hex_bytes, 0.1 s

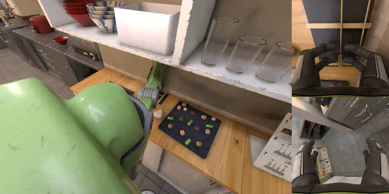R 477 571 -511, -6 66 -75, -39 68 62, 126, tips 18 -74 147, 18 74 147, -18 74 147, -18 -74 147. L 87 651 696, 1 100 -2, 59 1 81, 14, tips 18 15 131, 18 -15 131, -18 -15 131, -18 15 130. Base. Head 58 45. Camera 673, 0 71 71, 100 0 0

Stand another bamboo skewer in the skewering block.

8008008008008008000008008008008008008008008008008008008007FD7FC819800800800E30800800800800800800800800800800800800800800800800800
